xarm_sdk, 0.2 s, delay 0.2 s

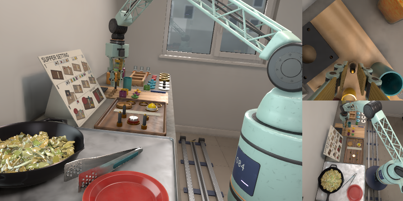R 532 -839 61, 0 1 -100, -87 -50 0, 28. Base. Camera 596 599 385, -20 -94 -28, -98 18 9
arm.set_servo_cartesian([531.6, -839.3, 61.2, -179.9, 0.4, -60.0])
arm.set_gripper_position(133)
base.move(0.0, 0.0, 0.0)

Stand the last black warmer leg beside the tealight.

arm.set_servo_cartesian([532.0, -839.4, 60.6, -179.9, 0.2, -60.0])
arm.set_gripper_position(42)
base.move(0.1, 0.2, 0.0)
